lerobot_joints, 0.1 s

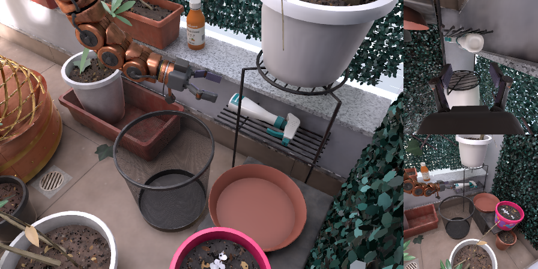R joints 26 25 -12 22 21 -20 -5, 820 -238 341, 90 -38 -24, 37 93 -7, 78. Torso joints 138. Camera 651 -895 919, 12 65 -75, 98 -20 -1
{"j1.pos": 25.7, "j2.pos": 25.4, "j3.pos": -11.7, "j4.pos": 21.6, "j5.pos": 20.8, "j6.pos": -19.6, "j7.pos": -4.8, "grip.pos": 81, "t1.pos": 138.3}

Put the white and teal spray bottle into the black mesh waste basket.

{"j1.pos": 25.4, "j2.pos": 25.1, "j3.pos": -11.4, "j4.pos": 21.7, "j5.pos": 20.6, "j6.pos": -19.5, "j7.pos": -4.6, "grip.pos": 81, "t1.pos": 113.9}
